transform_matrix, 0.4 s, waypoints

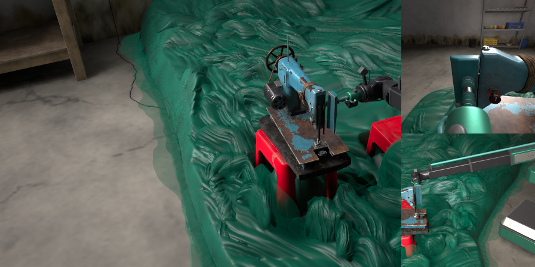R 651 805 614, -77 64 0, 62 75 23, 0. Camera -795 314 1616, 65 49 -59, 52 -84 -12
matrix: -0.147 0.619 -0.772 0.651 -0.183 0.750 0.636 0.805 0.972 0.235 0.003 0.614; gripper: 0.000

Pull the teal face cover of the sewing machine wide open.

matrix: -0.146 0.613 -0.776 0.651 -0.184 0.754 0.630 0.805 0.972 0.234 0.003 0.614; gripper: 0.040
